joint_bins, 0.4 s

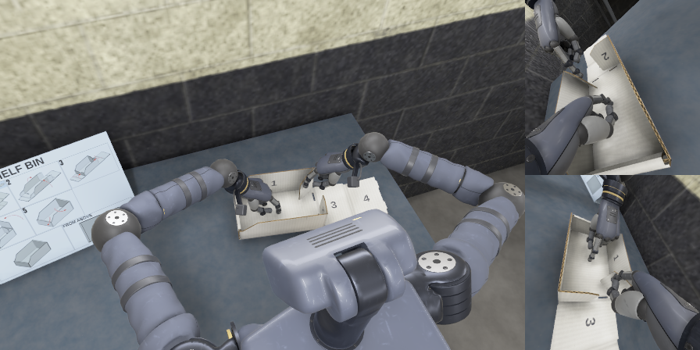R joints 56 65 -60 113 78 -62 -2, 487 -240 78, -6 -6 -100, 69 72 -9, 0, tips 33 78 94, 29 107 122, 5 40 64, -10 38 59, -22 37 54. L joints 88 17 -108 82 109 -45 -36, 513 -33 18, 0 12 -99, 2 99 12, 0, tips 33 -78 94, 29 -110 120, 5 -40 64, -10 -38 59, -22 -38 54. Torso joints 642. Camera -96 170 1069, 56 -20 -80, -34 -94 0

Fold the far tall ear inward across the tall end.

133 118 129 122 122 121 138 0 128 128 128 129 130 127 128 128 128 128 128 128 128 128 128 128 128 128 128 128 128 128 0 128 128 128 128 128 128 128 128 128 128 128 128 128 128 128 128
